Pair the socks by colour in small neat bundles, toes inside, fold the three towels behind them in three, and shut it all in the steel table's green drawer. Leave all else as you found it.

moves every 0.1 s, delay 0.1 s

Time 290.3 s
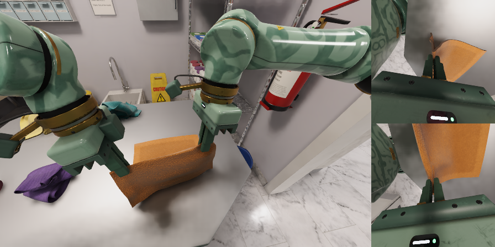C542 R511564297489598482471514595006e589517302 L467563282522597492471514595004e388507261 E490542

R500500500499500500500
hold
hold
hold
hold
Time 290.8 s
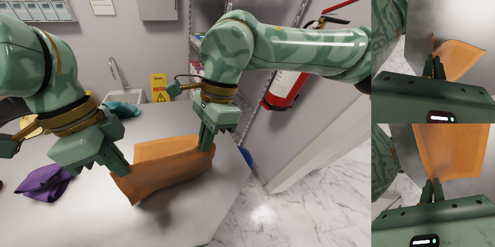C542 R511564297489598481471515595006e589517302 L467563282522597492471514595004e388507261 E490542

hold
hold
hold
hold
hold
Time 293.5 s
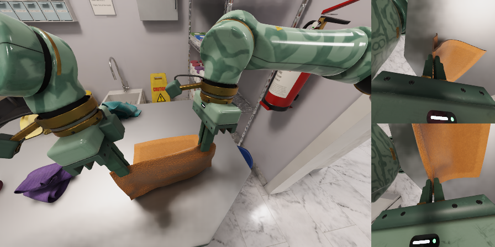C542 R511564297489598481471515595006e589517302 L467563282522597492471514595004e388507261 E490542

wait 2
R500501503499500499500 L499500506499501500500
R500502507497501499500 L498501512498501499500
R499504512495502499500 L496503519497502498500
R498505515493503498500 L495504523497503498500
R497506516493504498500 L495505524497503498500
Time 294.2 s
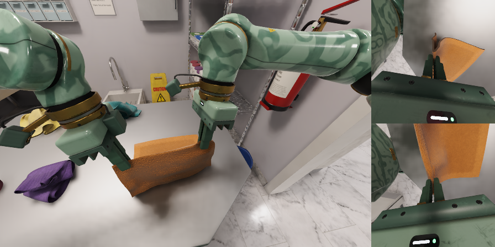C542 R511565300490597478473519594006e588518303 L466564287523597489473517595004e388510262 E490542

R497506516493504498500 L496505523496503498500
R497507517492503498500 L496506523495502497500
R497508518491502499500 L496507523495502497500
R496509518491502499500 L495509522495501496500
R496509518491502499500 L496511522495501497500
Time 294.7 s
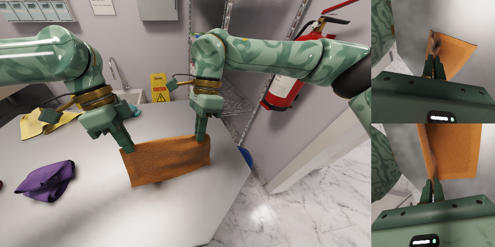C542 R509569309491593464479533592006e583521306 L464567300527594480479526594004e391516268 E490542

R497511518492502499500 L496512520495501497500
R498513518493501499500 L496513520495500497500
R498515516493501499500 L497515519494499496500e508512510
R497515515493501499500 L497517517494499497500
R497517514494500499500 L497519515495499497500
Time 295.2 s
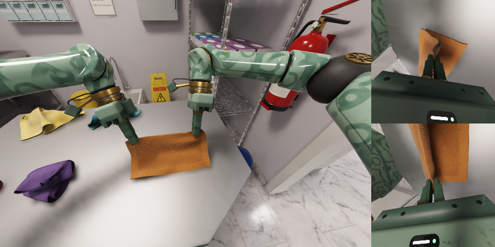C542 R507575319492587451482547586006e575525309 L462574311533590471481537591004e395523274 E490542

R497518512494500499500 L497519514495499497500
R498518510495500499500 L497519511495499498500
R499516508496500499500 L498518509495500498500e507520507
R499513505497500500500 L499515506496500498500e505521506
R499510503498500500500 L499511504497499499500e504516504
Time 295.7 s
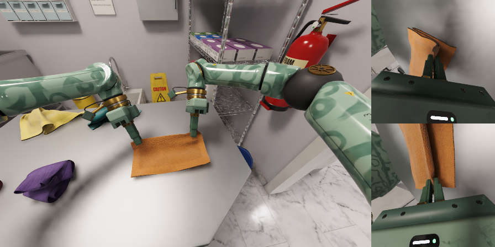C542 R506585325493581442483556581006e566531311 L460584318537585463482546587004e399531279 E490542

R499506502 L500506501
R500501500
hold
hold
hold
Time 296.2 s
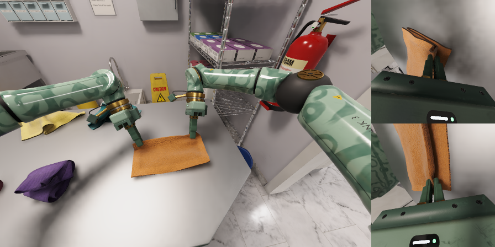C542 R506588326493580441483557580006e564533311 L460587319538584461482548586004e400536280 E490542

R499499504500500500510 L499499505501501500510
R498499510500501500518 L498500511501501500519e507506505
R497500517 L498500517e512508507
R497499522 L497499520500500500503e516510509
R497497521 L497497520e517510508
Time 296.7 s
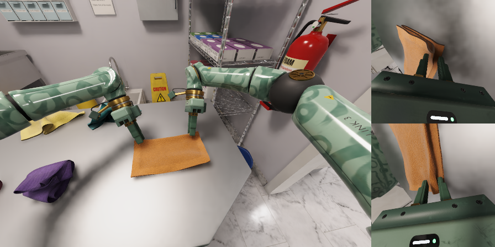C542 R505587331492580441484558580024e560533311 L459587324538584461483548586026e403537282 E490542

R497495518501499500506 L497497517501500500504e515510507
R498494513506499501500 L498495513506500502500e505503503
R499491507511500502505 L498491508510501503504
R500485504514501503500 L497485505513501504500
R500480504515500503503 L496482504513500504504
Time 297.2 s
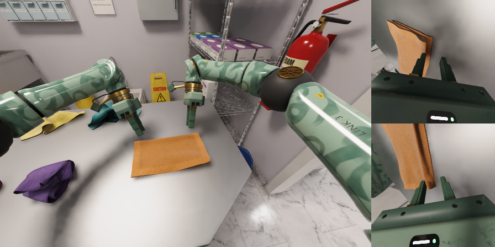C542 R504584339491585449482549585035e553531311 L458584332535588469482539590034e408540284 E490542

R499478504514500503500 L496479504512500504500
R500478503512500503500 L496479503511500503500
R500480502510500502500 L497481502509500503500
R500484501508500501500 L497485501506500502500
R500491500504500501500 L498491500503501501500
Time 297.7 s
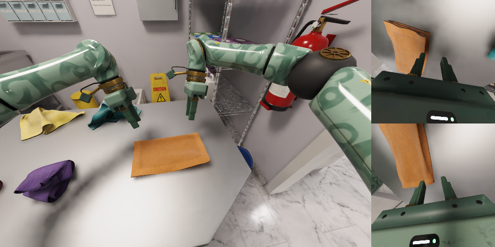C542 R504574341487594469481528594038e565523310 L456574334529595487480520596038e401534281 E490542

R501497500501500501503 L499497500501500501503
L500499500500500500500
hold
hold
L500500499
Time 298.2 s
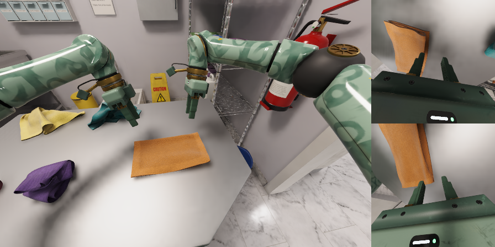C542 R504573341486595471480526595041e566522309 L456573334529595488481518596041e401532280 E490542

hold
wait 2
E509501
E533501
E565501
E594500
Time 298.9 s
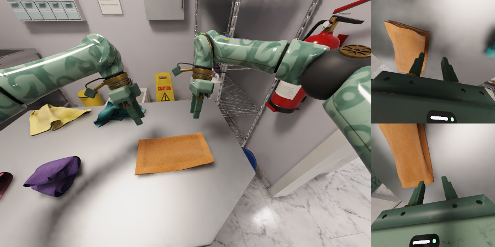C542 R511573340484595472487526596041e572522305 L463573337528595486487518598041e405532287 E494542

E605500
E596500
E567500
hold
hold
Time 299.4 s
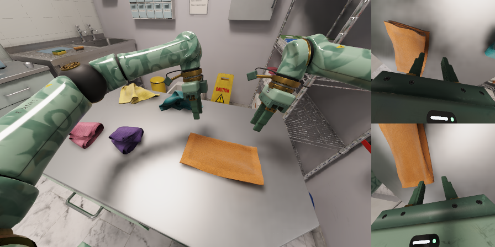C542 R560573323473595482531526591041e598522265 L515573342519595475532518593041e441532323 E520542

hold
hold
hold
hold
L488500495503501502500
L475500490506501504505
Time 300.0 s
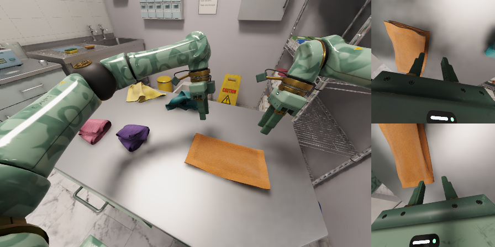C542 R563573322473595483534526590041e599522262 L518573341518595475535518592041e443532325 E522542

L462501485509502506500
L456501483511502507507
L454503483512502508500
L454504483511502508500
L455505481509502507500
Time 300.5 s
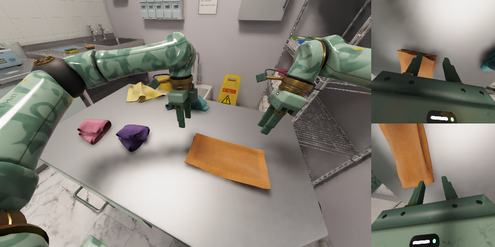C542 R563573322473595483534526590041e599522262 L497574334507600493536504593050e426530323 E522542

L455507480506502506500
L456513479
L458520479501500502503
L465524485500500501500
L473525491
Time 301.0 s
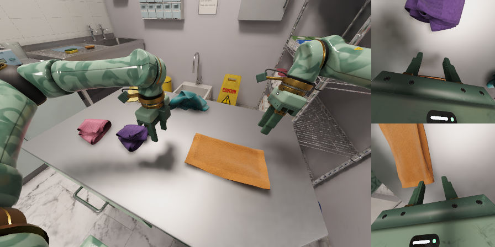C542 R563573322473595483534526590041e599522262 L475582324500600501538499593053e405531316 E522542

L482524497
L489521500
L495512500
hold
hold
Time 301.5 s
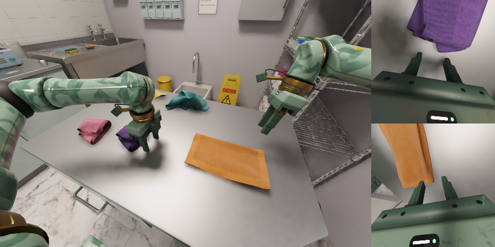C542 R563573321473595483534526590041e599522262 L468591323500600501538500592053e397538311 E522542

hold
L495500501500500500497
L491500501
L486500502499500500496
L484500503
L483500505
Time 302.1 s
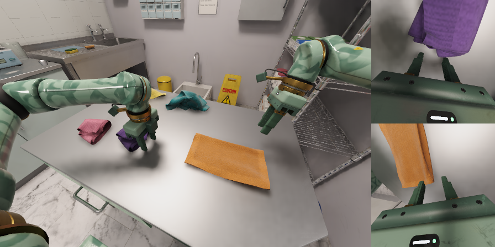C542 R563573322473595483534526591041e599522262 L465592323500600500538500592046e394538309 E522542

L483500505
L483499505
L483499506
L483500506
L483500506
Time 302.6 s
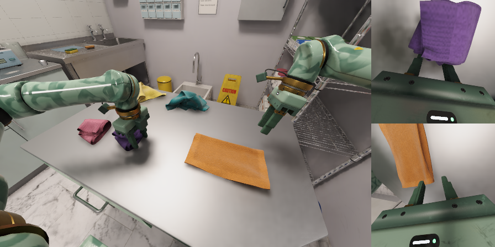C542 R563573322473595483534526591041e599522262 L456592326500600500538500592046e388539304 E522542

L483499506
L482499506
L483500506
L483500506
L483499506
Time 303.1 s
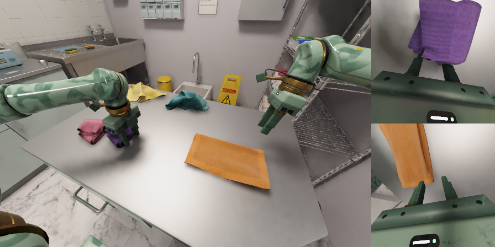C542 R563573322473595483534526591041e599522262 L447592330500600500538500592046e383540298 E522542

L483499505
L483500505
L483500506
L484499506
L486499504
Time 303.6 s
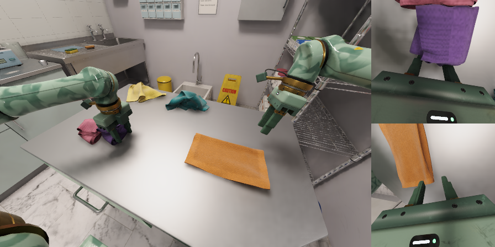C542 R563573322473595483534526590041e599522262 L438592333500600500538500592046e378540293 E522542

L489499503
L492500503
hold
L498499500
hold
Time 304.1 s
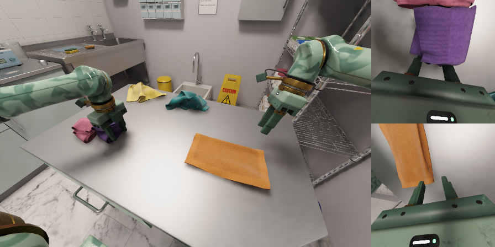C542 R563573322473595483534526590041e599522262 L433592335500600500538500592046e377540291 E522542

hold
hold
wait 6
R505494497503501498500 L511496496500501499500
R510489494506503496500 L522490493501502499500
R513488490506507493500 L530482493501505500500
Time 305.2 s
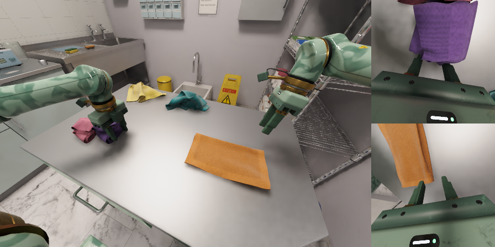C542 R564571321475596485535523591041e600521261 L436591334500600500539500592046e377540291 E522542

R512491488504511491500 L532476494500508500500
R510493488503514490500 L532473497500510500500
R508494487503514489500 L531471498500510500500e521485522
R508495486503514489500 L531472500500510500500e523485522
R508495487503514490500 L532475501500510499500e526487522
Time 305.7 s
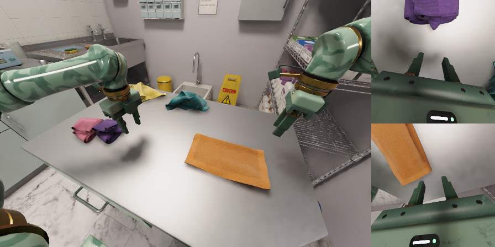C542 R569568315490599497556509582041e607516253 L452578332500600501553499585046e386536302 E522542

R509496489503514494500 L535481502501511499500e526490521
R509496491503515497500 L538485502502513498500
R509496491503516501500 L540488502504515497500
R509495491504516503500 L542490504505516496500
R509496491504516505500 L545491505506516496500
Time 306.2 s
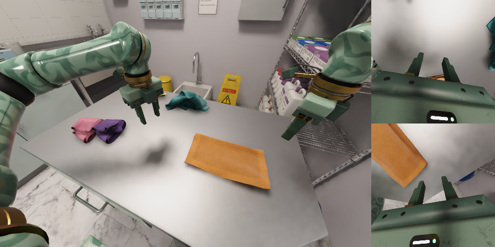C542 R574565310497600504577500564041e612514246 L472569334503600504571495570046e400531312 E522542

R509496492504516505500 L547492506506516496500
R510496492504516505500 L549492507506516496500
R510496493504516505500 L549493508505516496500
R511496493504516505500 L552494509506517496500
R511497494504516505500 L553495510506516496500
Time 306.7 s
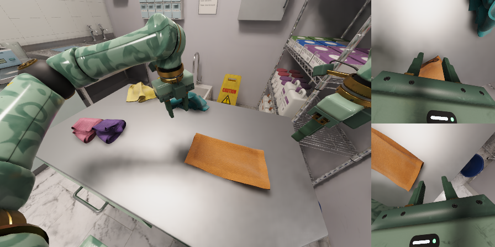C542 R579564306491599513592503539041e619517237 L497565337512599511587485546046e419531321 E522542

R511497494504515504500 L550497510505515496500
R510498495503513503500 L546497510505513497500
R508498496503511503500 L538498508504511497500
R506498497502508503500e504500490 L528499506504508497500
R503499498501504501500 L515500504
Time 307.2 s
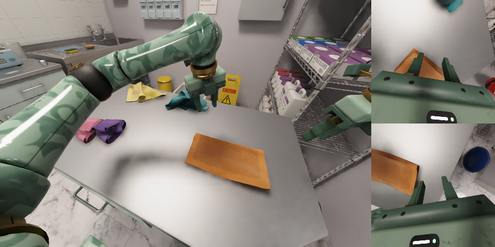C542 R585563304488597522598508516041e624521228 L520563342520597515595477522046e441534325 E522542

L505499501501501499500
R499500499500500500500
hold
R500499499
B499506500
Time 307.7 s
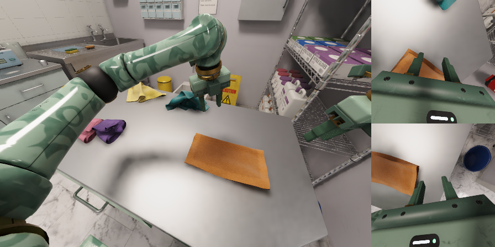C542 R585563303488597523599509514041e624520227 L523564343521596516595476520046e444535325 E522542

R500499500 B497515500
B495527500
B494537500
B493546500
B491553500
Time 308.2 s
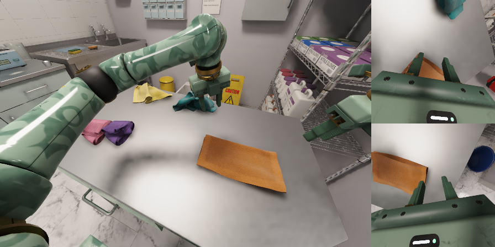C542 R585563304488597523599509514041e627520227 L523564343521596516595476520046e446535324 E522542

B490558501
B490561501
B490561501
B490559500
B490555500
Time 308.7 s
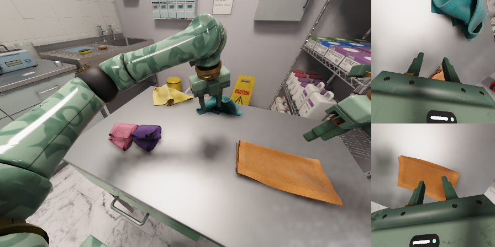C542 R585563303488597523599509514041e628520226 L523564343521596516595476520046e447535324 E522542

B491549500
B493541500
B495531500
B497520500
B499509501
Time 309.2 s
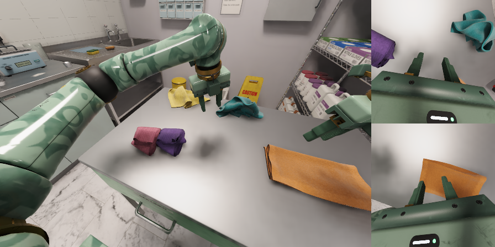C542 R585563303488597523599509514041e626520227 L523564343521596516595476520046e445535324 E522542

hold
hold
hold
hold
E498500
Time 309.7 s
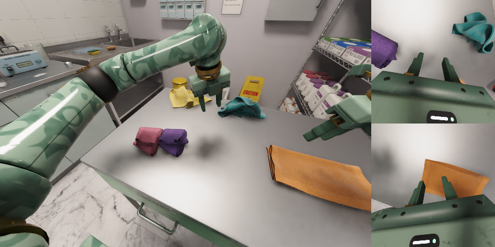C542 R585563304488597523599509514041e624520227 L523564343521596516595476520046e444535325 E522542

E484498
E457496
E430494
E418493
E428493
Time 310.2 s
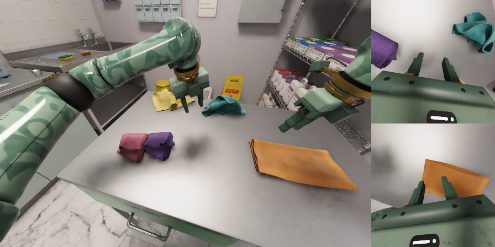C541 R570563318484597520595509531041e623521249 L502564345518596519590476537046e427535313 E512541

hold
hold
hold
hold
hold
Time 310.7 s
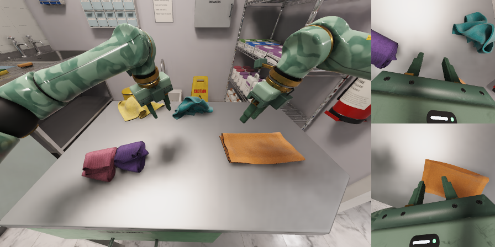C540 R551564330481597517586509550041e616521274 L478565343514596523580476554046e412536297 E500540

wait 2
L498500501501504501500
L497501504503509501503
L496503507505513502500
L495505508506516503500
L496506509506517503500
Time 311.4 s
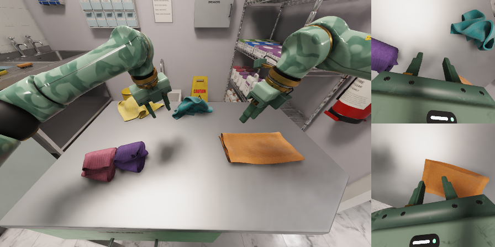C540 R551564330481597517586509550041e616521274 L477565345515596525586476544049e411538296 E500540

L497506510506517503504
L498507511506517503500
L499507511506517503500
L500507511506517502500
L500508511506518502504
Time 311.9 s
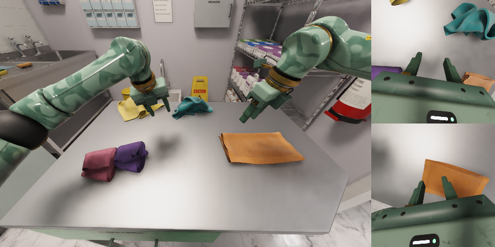C540 R551564330481597517586509550041e616521274 L476569350518594530597478513053e411545296 E500540

L500509512506518503500
L501509512507517503500
L501509512507517503500
L502510513507517503500
L504511514507517503500
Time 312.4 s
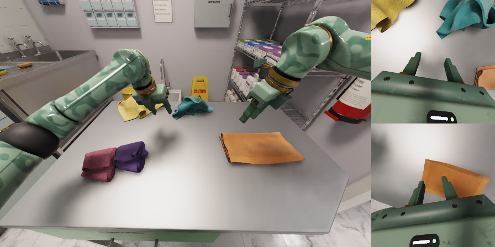C540 R551564330481597517586509550041e616521274 L476574357523591533596483480057e413553296 E500540

L507512514508516503500
L509513514508516504500
L511514515508516504500
L512514514507516503500
L511513513506514503500
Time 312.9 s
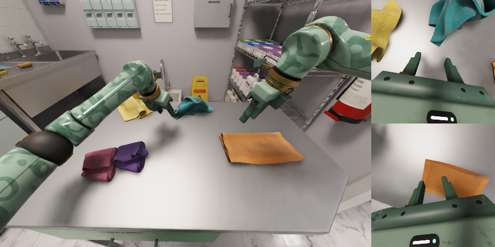C540 R551564330481597517586509550041e616521274 L480580365527589537587494450057e418560296 E500540

L509510510505511502500
L508507508504508502500
L504503504503504501500
hold
L500499499
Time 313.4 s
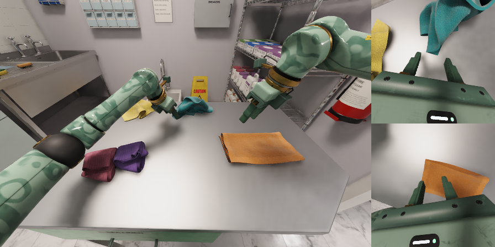C540 R551564330481597517586509550041e616521274 L484586370531587539576502436057e423563297 E500540

hold
L501500500
L503504503
L506507507
L508509509
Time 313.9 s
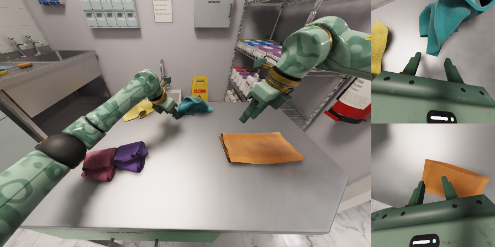C540 R551564330481597517586509550041e616521274 L485587371531587539576502436057e424563297 E500540

L509509510500501500500
L509509509
L508508509
L504505505
hold
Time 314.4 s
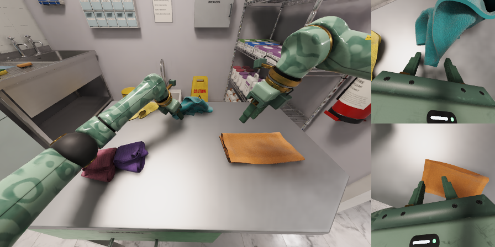C540 R551564330481597517586509550041e616521274 L490592376531587538576501435057e431563298 E500540

hold
L500499500
hold
hold
hold
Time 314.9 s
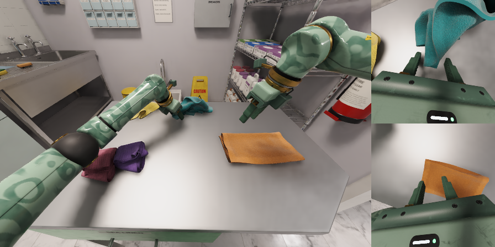C540 R551564330481597517586509550041e616521274 L490592376531587539576502435057e431563298 E500540

L500500499
hold
hold
L500500500
hold
hold
L500500500
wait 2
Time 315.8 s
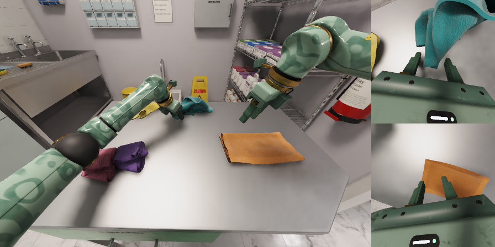C540 R551564330481597517586509550041e616521274 L490592376531587539576502435057e432563298 E500540

hold
L500499499500500500490
hold
hold
L500500500
L500500500500500500490
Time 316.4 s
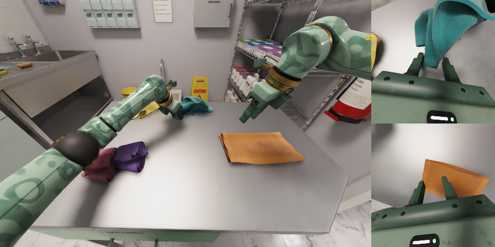C540 R551564330481597517586509550041e616521274 L490592376531587539576502435047e432563298 E500540

hold
hold
hold
L501500500500500500490
hold
hold
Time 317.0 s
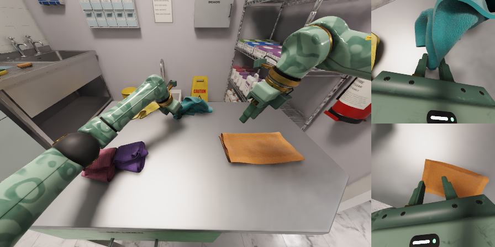C540 R551564330481597517586509550041e616521274 L490592377531587538576501435027e432563298 E500540

hold
L500501499500500500490
L500501499500500500490
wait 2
L500501500500500500491
hold
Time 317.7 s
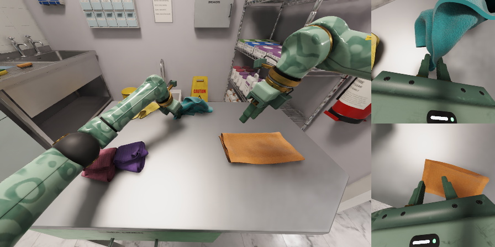C540 R551564330481597517586509550041e616521274 L490592377532587539576501435017e432563298 E500540

hold
hold
L499500500501500500494
hold
L500501500500500500500
hold
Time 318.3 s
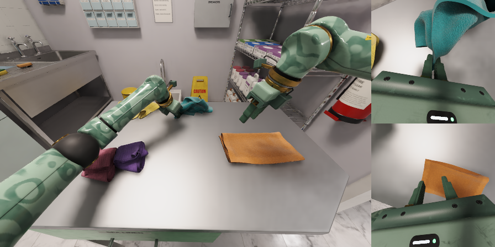C540 R551564330480597517586509550041e616521274 L490592376532586539576501435007e432563298 E500540

hold
hold
L499500500
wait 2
L499488495501500499500
L498475491503500498500
L497462486505499498500
